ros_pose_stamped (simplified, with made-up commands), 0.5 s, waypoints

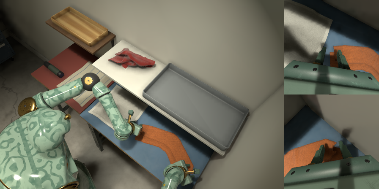R 690 -379 823, 62 -9 -78, -22 -97 -7, 46. L 582 -13 846, 58 26 -77, 50 -86 8, 36. Base. Camera 294 -427 1960, 32 43 -84, 85 -52 5
right_pose: {position: {x: 0.6898, y: -0.3788, z: 0.8230}, orientation: {x: 0.935, y: -0.117, z: 0.335, w: 0.006}}
right_gripper: {position: 0.0465}
left_pose: {position: {x: 0.5818, y: -0.0134, z: 0.8459}, orientation: {x: -0.905, y: -0.257, z: -0.334, w: 0.051}}
left_gripper: {position: 0.0356}
base: {forward: 0.0000, left: 0.0000, turn_left: 0.000}

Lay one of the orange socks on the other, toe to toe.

right_pose: {position: {x: 0.7198, y: -0.3646, z: 0.8151}, orientation: {x: 0.945, y: -0.034, z: 0.325, w: -0.017}}
right_gripper: {position: 0.0388}
left_pose: {position: {x: 0.6136, y: -0.0251, z: 0.8161}, orientation: {x: -0.883, y: -0.322, z: -0.332, w: 0.083}}
base: {forward: 0.0000, left: -0.0001, turn_left: 0.000}
